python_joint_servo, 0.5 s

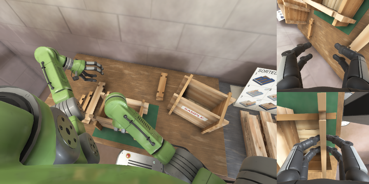R joints -62 -25 72 62 54 -140 -62, 258 135 156, 0 0 -100, -100 3 0, 8, tips 18 -11 146, 18 13 145, -18 13 145, -18 -11 146. L joints 43 -2 67 37 107 -148 -35, 493 353 228, 27 -66 -70, -27 65 -71, 61, tips 18 39 146, 18 -39 146, -18 -38 146, -18 38 146. Torso joints 801. Base. Head 13 60. Camera 97 17 828, 48 11 -87, 22 -97 0
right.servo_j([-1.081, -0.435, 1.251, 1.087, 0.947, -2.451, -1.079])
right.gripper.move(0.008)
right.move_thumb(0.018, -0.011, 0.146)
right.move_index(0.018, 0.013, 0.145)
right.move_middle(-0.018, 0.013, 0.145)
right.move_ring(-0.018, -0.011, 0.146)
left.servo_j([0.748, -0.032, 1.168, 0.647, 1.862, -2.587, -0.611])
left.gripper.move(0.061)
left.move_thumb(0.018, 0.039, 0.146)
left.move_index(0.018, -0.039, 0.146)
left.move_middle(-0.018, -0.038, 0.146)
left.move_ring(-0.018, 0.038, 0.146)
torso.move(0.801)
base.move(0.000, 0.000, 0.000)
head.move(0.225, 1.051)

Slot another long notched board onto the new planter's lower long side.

right.servo_j([-1.081, -0.428, 1.221, 1.094, 0.926, -2.422, -1.100])
right.gripper.move(0.000)
right.move_thumb(0.018, 0.006, 0.137)
right.move_index(0.018, -0.013, 0.131)
right.move_middle(-0.018, -0.010, 0.134)
right.move_ring(-0.018, 0.013, 0.134)
left.servo_j([0.748, -0.031, 1.167, 0.647, 1.862, -2.586, -0.611])
left.gripper.move(0.062)
left.move_thumb(0.018, 0.038, 0.146)
left.move_middle(-0.018, -0.039, 0.146)
